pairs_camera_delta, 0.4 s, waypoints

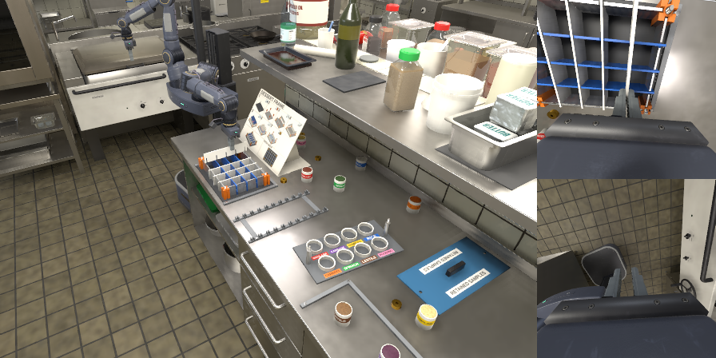R -895 -790 2379, 0 81 58, -39 -54 75, 18. L -176 -152 1738, 1 81 59, -50 -50 70, 3. Base. Camera 1009, 0 -81 -59

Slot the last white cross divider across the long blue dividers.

R: position x=+0 y=+0 z=+0 rotation rx=+0.0 ry=+0.0 rz=+0.0 | L: position x=-4 y=+3 z=+1 rotation rx=-0.1 ry=+0.0 rz=+0.0 grip=-3 | base forward=+0 left=+0 turn_left=+0.0
